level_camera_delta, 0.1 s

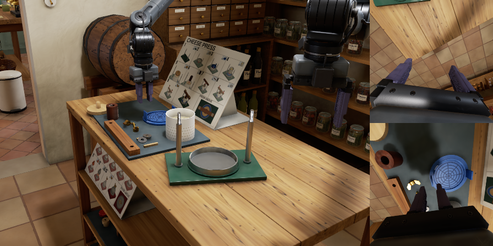R -142 474 1302, 0 100 0, 88 0 48, 28. L 259 288 692, 0 100 0, 99 0 -14, 94. Base. Camera 1399, 1 40 92, 100 -1 0

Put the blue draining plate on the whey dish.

R500506500500500501500 L500500500 B500500500
